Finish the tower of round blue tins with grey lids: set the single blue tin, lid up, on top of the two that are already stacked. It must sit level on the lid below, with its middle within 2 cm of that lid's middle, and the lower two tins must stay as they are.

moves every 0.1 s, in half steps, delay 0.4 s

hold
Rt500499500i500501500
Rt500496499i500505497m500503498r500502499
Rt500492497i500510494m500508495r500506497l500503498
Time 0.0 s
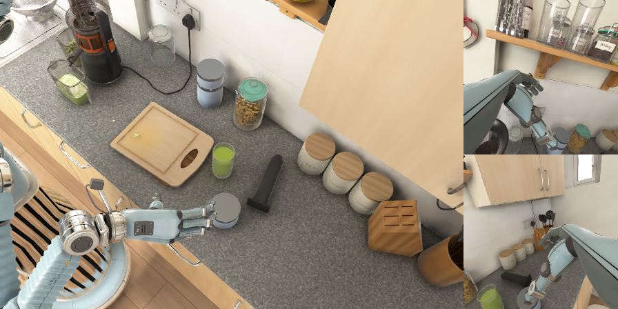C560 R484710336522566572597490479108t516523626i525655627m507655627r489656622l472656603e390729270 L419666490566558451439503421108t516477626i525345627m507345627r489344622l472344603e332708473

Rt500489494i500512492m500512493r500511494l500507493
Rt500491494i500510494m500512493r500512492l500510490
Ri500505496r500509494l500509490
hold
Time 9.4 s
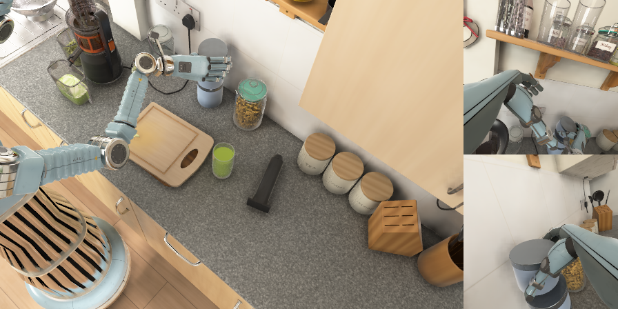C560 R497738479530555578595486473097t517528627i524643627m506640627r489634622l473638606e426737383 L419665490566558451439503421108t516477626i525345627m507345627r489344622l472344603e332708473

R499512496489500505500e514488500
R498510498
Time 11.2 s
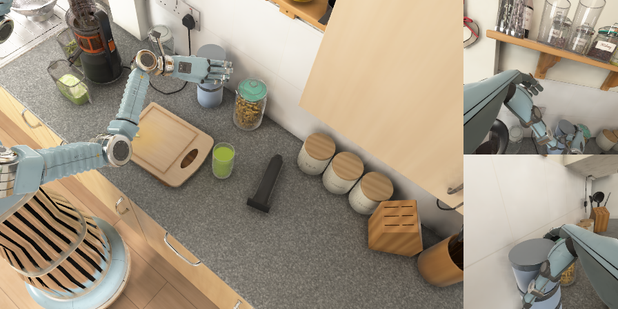C560 R496744477526567570596489475108t516518625i524657626m507656627r488653622l472658600e428734384 L419665491566558451439503421108t516477626i525345627m507345627r489344622l472344603e332708473

R482470435i500499500
R479456425
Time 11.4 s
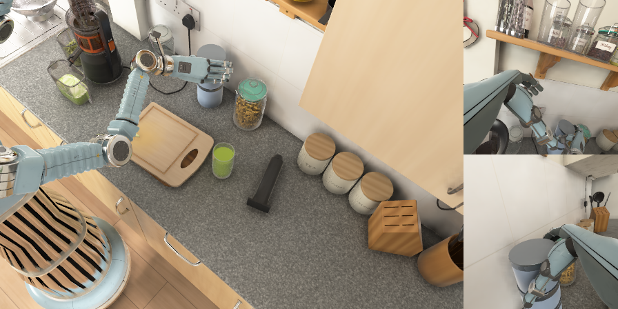C560 R496743476526567570596489475108t516523627i524657626m507656627r488656622l472656603e428735383 L419666491566558451439502421108t516477626i525345627m507345627r489344622l472344603e332708473

R478448421e515518447
R479444427498500500500e518508456
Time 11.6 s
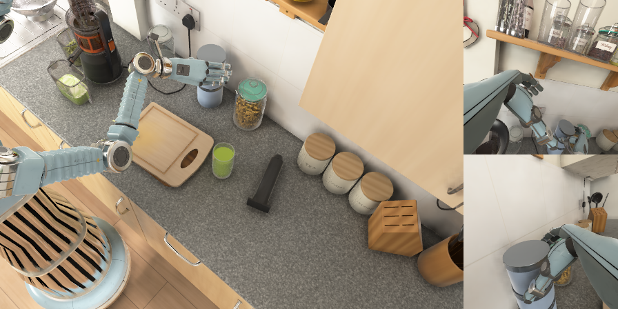C560 R494741471526567570596489475108t516523627i524657626m507656627r488656622l472656603e428738378 L419666491566558451439502421108t516477626i525345627m507345627r489344622l472344603e332708473

R483448439e514502469
R487456456e510500481
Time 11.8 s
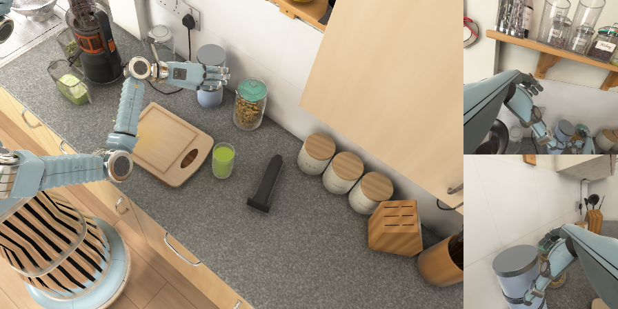C560 R491735460526566570596489475108t516522627i524656627m507656627r488657622l472656602e429742372 L419665491566558451439502421108t516477626i525345627m507345627r489344622l472344603e332708473

R492468469
R496482483
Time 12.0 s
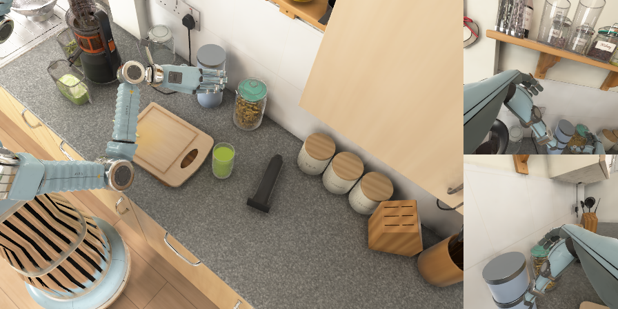C560 R489729453526567570596488475108t516522627i524656627m507656627r488657622l472656602e431743367 L419665490566558451439503421108t516477626i525345627m507345627r489344622l472344603e332708473

hold
hold
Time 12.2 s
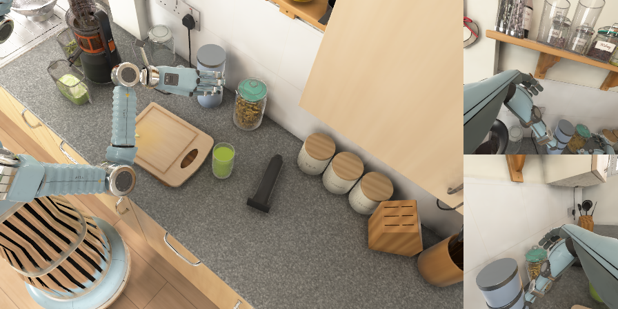C560 R488726449526567570596488475108t516522627i524656627m507656627r488657622l472656602e432743365 L419665490566558451439503421108t516477626i525345627m507345627r489344622l472344603e332708473

hold
hold
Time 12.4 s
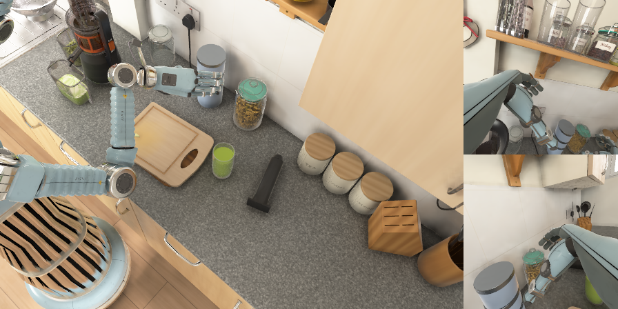C560 R488724447526567569596489475108t516522627i524656627m507656627r488657622l472656602e433743364 L419665490566558451439502421108t516477626i525345627m507345627r489344622l472344603e332708473

hold
hold
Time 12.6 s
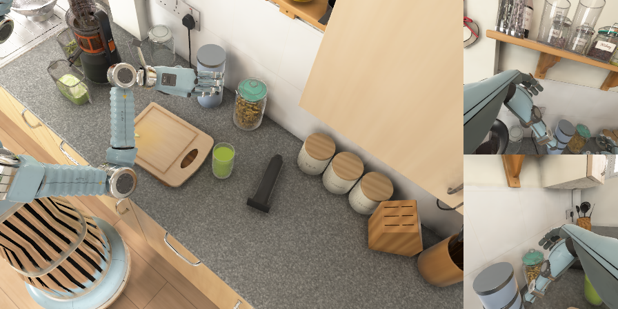C560 R488724447526567569596489475108t516522627i524656627m507656627r488657622l472656602e433743364 L419665491566558451439502421108t516477626i525345627m507345627r489344622l472344603e332708473

hold
hold
